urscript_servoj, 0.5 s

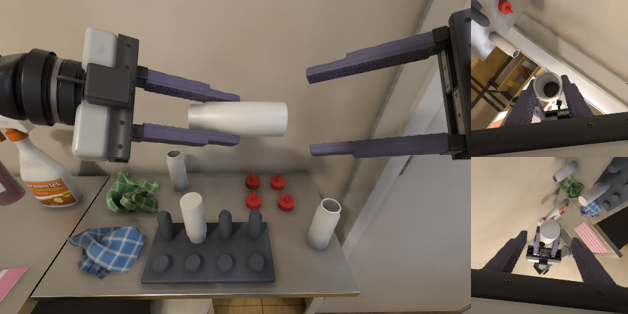R joints 51 49 -7 127 105 -75 -51, 399 -101 1263, 33 88 -34, -71 0 -70, 83. L joints 57 36 -24 127 86 -70 -45, 424 10 1238, 32 -88 -34, 71 -1 70, 45. Torso joints 394. Base. Head 0 37. Camera 157 0 1377, 80 0 -60, 0 -100 0
servoj([0.8819, 0.8491, -0.1168, 2.2202, 1.8253, -1.3064, -0.8961]) # right
rq_move(89) # right
servoj([0.9935, 0.6347, -0.4245, 2.2098, 1.5097, -1.2243, -0.7800]) # left
rq_move(166) # left
set_torso([0.394])
set_base([0.000, 0.000, 0.0000])
set_head([0.0008, 0.6484])

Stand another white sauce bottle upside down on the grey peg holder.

servoj([0.9151, 0.7569, -0.2734, 2.2401, 1.6512, -1.2339, -0.8420]) # right
servoj([0.9846, 0.6355, -0.4209, 2.2149, 1.5078, -1.2162, -0.7792]) # left
rq_move(176) # left
